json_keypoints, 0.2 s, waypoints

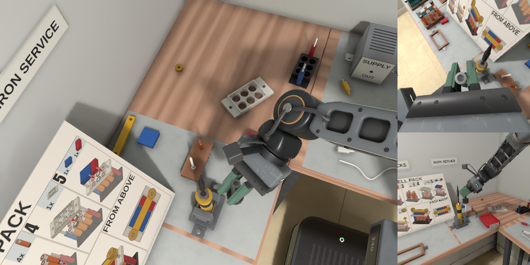R 517 0 239, 41 69 -59, 86 -51 0, 15. Camera 480 141 828, 21 -36 -91, -94 -34 -8
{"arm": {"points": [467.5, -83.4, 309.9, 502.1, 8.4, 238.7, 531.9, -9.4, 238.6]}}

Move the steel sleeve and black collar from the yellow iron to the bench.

{"arm": {"points": [456.5, -84.3, 256.7, 498.2, 3.3, 185.4, 515.3, -7.2, 185.4]}}
